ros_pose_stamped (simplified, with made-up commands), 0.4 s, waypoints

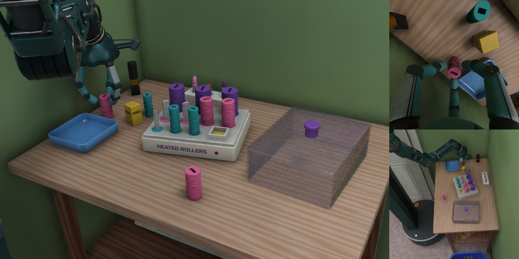R 526 243 857, 0 0 -100, -97 -23 0, 37, tips 0 -27 152, 23 13 153, -23 13 152. Camera -260 -420 1309, 77 41 -49, 44 -89 -5
pose: {position: {x: 0.5261, y: 0.2434, z: 0.8569}, orientation: {x: -0.784, y: 0.620, z: -0.001, w: 0.000}}
gripper: {position: 0.0368}
thumb: {thumb_x: 0.0000, thumb_y: -0.0269, thumb_z: 0.1524}
index: {index_x: 0.0230, index_y: 0.0133, index_z: 0.1528}
middle: {middle_x: -0.0231, middle_y: 0.0133, middle_z: 0.1522}

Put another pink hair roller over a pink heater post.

pose: {position: {x: 0.5260, y: 0.2435, z: 0.8566}, orientation: {x: -0.787, y: 0.617, z: 0.003, w: -0.001}}
gripper: {position: 0.0261}
thumb: {thumb_x: 0.0000, thumb_y: -0.0219, thumb_z: 0.1523}
index: {index_x: 0.0180, index_y: 0.0103, index_z: 0.1528}
middle: {middle_x: -0.0191, middle_y: 0.0113, middle_z: 0.1522}
